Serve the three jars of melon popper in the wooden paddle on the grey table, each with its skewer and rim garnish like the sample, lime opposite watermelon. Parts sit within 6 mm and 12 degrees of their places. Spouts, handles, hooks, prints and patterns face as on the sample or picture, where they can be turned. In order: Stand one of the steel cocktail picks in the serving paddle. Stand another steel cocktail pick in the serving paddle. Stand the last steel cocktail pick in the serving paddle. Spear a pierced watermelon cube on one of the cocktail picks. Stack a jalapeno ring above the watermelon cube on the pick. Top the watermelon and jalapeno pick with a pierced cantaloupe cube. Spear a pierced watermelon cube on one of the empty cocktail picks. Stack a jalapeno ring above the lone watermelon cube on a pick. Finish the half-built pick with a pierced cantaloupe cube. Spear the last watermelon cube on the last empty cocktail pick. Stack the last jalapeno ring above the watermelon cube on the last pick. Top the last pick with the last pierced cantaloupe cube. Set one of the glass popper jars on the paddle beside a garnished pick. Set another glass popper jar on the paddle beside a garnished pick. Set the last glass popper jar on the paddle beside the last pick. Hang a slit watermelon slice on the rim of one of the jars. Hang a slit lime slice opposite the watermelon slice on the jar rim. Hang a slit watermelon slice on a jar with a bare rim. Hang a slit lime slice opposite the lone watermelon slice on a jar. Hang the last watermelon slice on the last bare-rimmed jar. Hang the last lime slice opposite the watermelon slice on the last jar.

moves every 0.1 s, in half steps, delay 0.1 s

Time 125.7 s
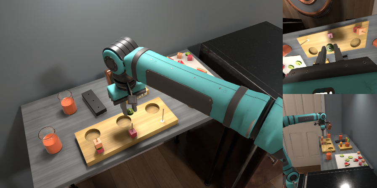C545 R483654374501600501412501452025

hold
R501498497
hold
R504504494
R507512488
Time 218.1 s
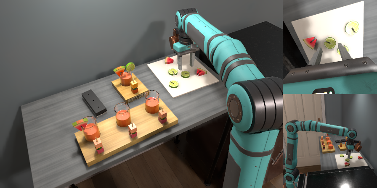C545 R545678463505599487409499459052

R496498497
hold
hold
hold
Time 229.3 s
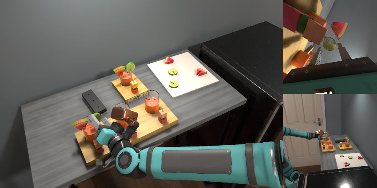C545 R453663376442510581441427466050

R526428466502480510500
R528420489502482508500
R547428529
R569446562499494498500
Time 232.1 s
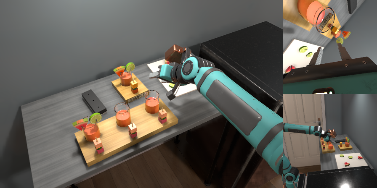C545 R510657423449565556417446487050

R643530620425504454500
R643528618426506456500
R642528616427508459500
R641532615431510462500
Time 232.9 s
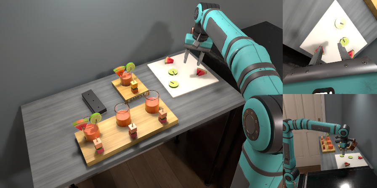C545 R551668459486599495402487518050

R538554528470504488500
R517538512480502492500
hold
hold
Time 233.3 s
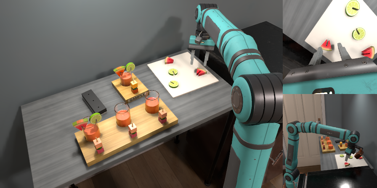C545 R560677466494597476403499522050

hold
hold
hold
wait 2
R496498497
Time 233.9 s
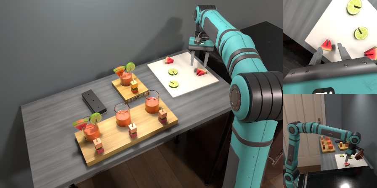C545 R560678466495596474402501522050

hold
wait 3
R499496498500500500540
R499496498500500500540
R499498498500500500540
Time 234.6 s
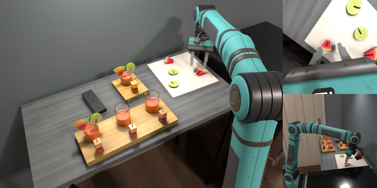C545 R560678466495596474402501522050

R499498498500500500529
hold
hold
hold
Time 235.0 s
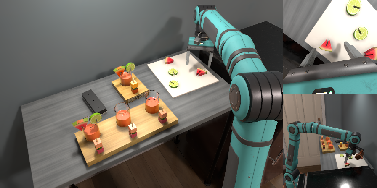C545 R560678466495596474402501522095

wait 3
R499502498
R499514498501498502500
R499530498
R499542498
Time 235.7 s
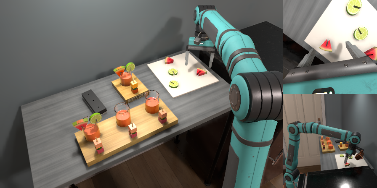C545 R560678466495596474402501522100

R499546498503498501500
R499540498
R499532498
hold
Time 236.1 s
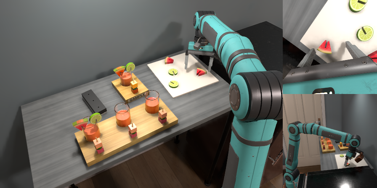C545 R560685466494597475402500521100

R499508498500500500500
hold
hold
hold
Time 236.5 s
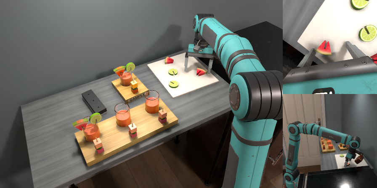C545 R560688466494597475402500521100

R499498498500500500460
R499498498500500500460
R499498498500500500460
R498498496500500500475
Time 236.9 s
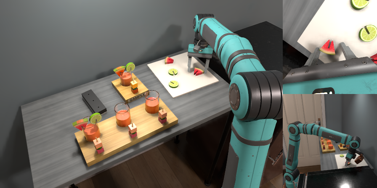C545 R560688466494597475402500521058

hold
hold
hold
R499498498500500500496
hold
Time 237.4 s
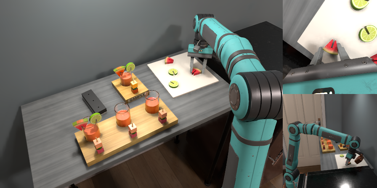C545 R559688466494597475402500521045

hold
R499492498
R499478498
R497460495504500498500
R490444487508498494500
R474434473514496487500
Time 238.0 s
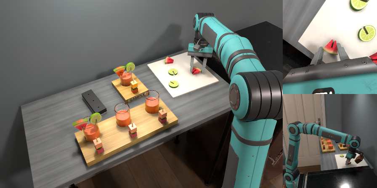C545 R559686466494597475402500521045

R449432449520492477500
R425434425528488467500
R405440408538484458500
R396446399545480454500
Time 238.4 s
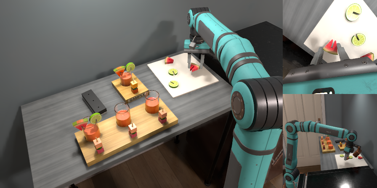C545 R554677461504598483402507518045

R390448395554474455500
R388450396561470456500
R388450398565466460500
R387450401570462467500
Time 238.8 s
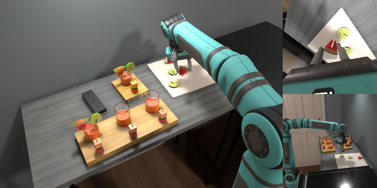C545 R538669445528595510404527511045

R384450405572456475500
R381450404576450482500
R376448402574444489500
R370448398575440495500
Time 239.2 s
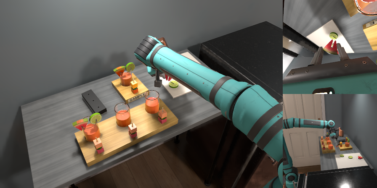C545 R521662431537579550408540504045

R366446395570436502500
R362446391566432508500
R360448387559430512500
R360452383553430513500
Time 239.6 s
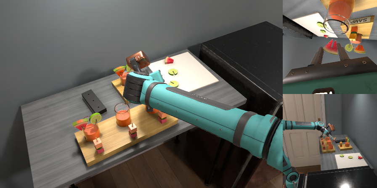C545 R501654416516552584410543491045

R362462382544432513500
R368478386534438511500
R386500399523446507500
R409520419514458502500
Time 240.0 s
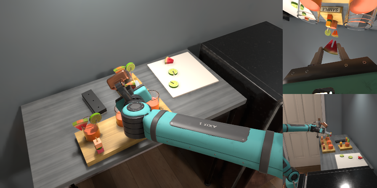C545 R481648399483530594414542471045

R438534445508470498500
R465536468
R484528485501490497500
hold
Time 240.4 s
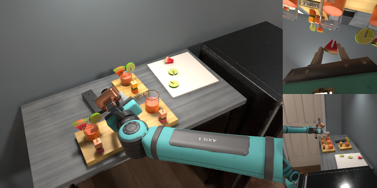C545 R469651388465523591421544458045

hold
hold
hold
hold
hold
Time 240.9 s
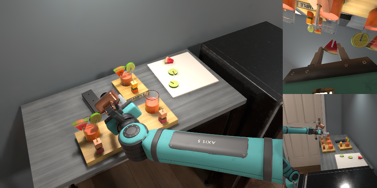C545 R468654388463524590422545456045

R502496499
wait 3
R502500499502500499500
R502512499504502494500
R502524499508502489500
R501532497
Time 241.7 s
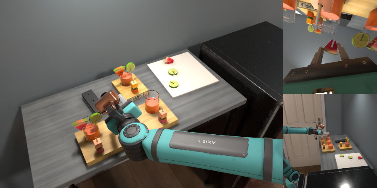C545 R469654388463523590422545457045

R501534497506500493500
R501534497
R501532497
R501530497
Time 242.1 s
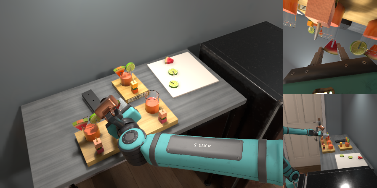C545 R469659388465522591424550458045

R501530497
R501522497
hold
hold
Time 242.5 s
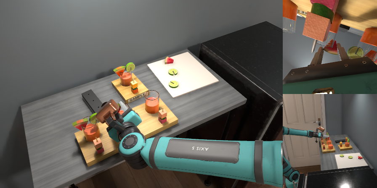C545 R469663388465522591424550459044

hold
hold
R502500499500500500508
hold
